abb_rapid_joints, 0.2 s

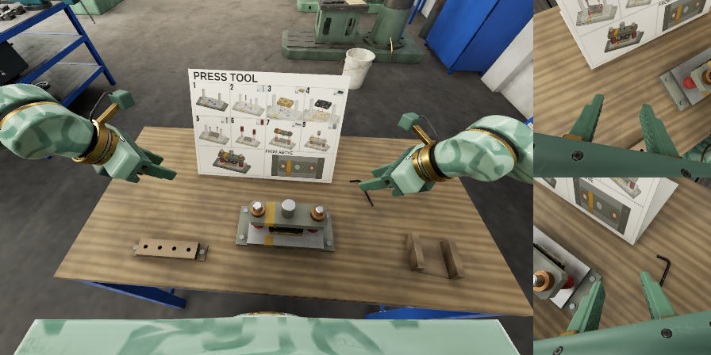R joints 81 75 -92 130 -127 61 0, 412 -243 148, 36 35 -86, 69 -73 0, 46. L joints 119 70 -125 132 -116 55 5, 414 225 190, 35 -36 -87, -72 -70 0, 47. Torso joints 385. Base. Head 0 54. Camera 123 0 552, 59 0 -81, 0 -100 0
T_ROB_R: MoveAbsJ [81.2,75.1,-91.5,130.5,-126.7,60.7,0.1], vmax, fine, tool0;
T_ROB_R: g_MoveTo 46.0;
T_ROB_L: MoveAbsJ [119.1,69.7,-124.9,131.9,-116.3,54.7,4.7], vmax, fine, tool0;
T_ROB_L: g_MoveTo 47.1;
Set_torso [385.0];
Set_base [0.0,0.0,0.0];
Set_head [0.0,54.0];

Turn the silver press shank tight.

Stop;
